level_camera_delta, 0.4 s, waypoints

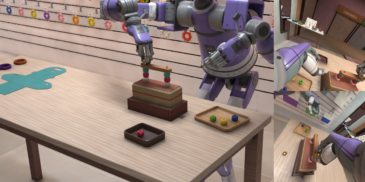R 6 533 1696, 0 100 1, 46 1 -89, 14, tips 15 32 124, 24 60 125, 6 62 125, -10 40 60. L 220 510 1557, -78 57 25, 30 0 95, 22, tips 15 -21 124, 15 -73 125, 6 -43 74, -10 -40 66. Base. Camera 736, -2 36 93, 100 5 0

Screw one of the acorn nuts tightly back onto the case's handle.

R501500500500597500486t501514495i498492498m499493497r500501497 L500500500t500500500i500501500m500500500r500500500 B500500500
